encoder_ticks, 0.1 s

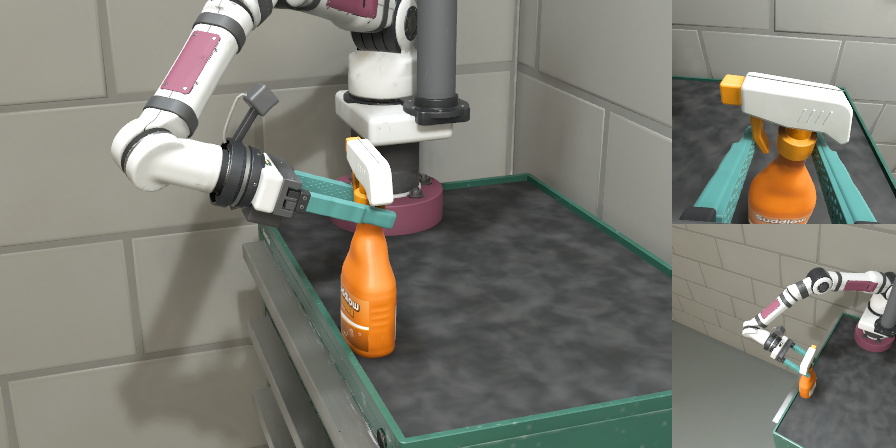R joints -46 66 60 -9 141 -15, 137 380 1121, -94 -2 -35, -1 100 -3, 51. Camera 424 1302 1474, -24 -90 -36, -96 27 -2
1519,2797,2734,1942,3647,1879,51

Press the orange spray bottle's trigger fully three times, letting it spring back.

1525,2786,2756,1943,3636,1875,80
